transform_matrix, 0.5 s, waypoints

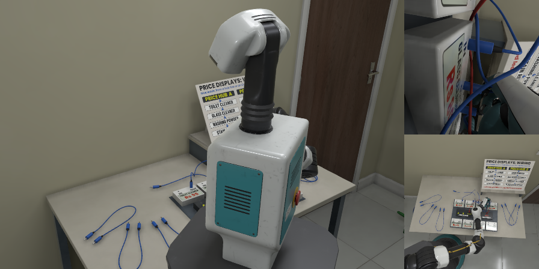R 240 -756 47, -28 -82 -50, 92 -37 9, 10, tips 17 29 107, 17 65 108, 6 43 74, -10 40 64, -22 39 59. Base. Camera -216 695 899, 38 -82 -42, -90 -43 2
matrix: 0.259 0.924 -0.282 0.240 0.437 -0.373 -0.819 -0.756 -0.862 0.089 -0.500 0.047; gripper: 0.010; thumb: 0.017 0.029 0.107; index: 0.017 0.065 0.108; middle: 0.006 0.043 0.074; ring: -0.010 0.040 0.064; little: -0.022 0.039 0.059
base: 0.000 0.000 0.000

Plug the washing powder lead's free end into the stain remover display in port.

matrix: 0.263 0.923 -0.282 0.245 0.435 -0.374 -0.819 -0.738 -0.861 0.092 -0.499 0.060; gripper: 0.009; thumb: 0.017 0.029 0.106; ring: -0.010 0.040 0.066; little: -0.021 0.039 0.060
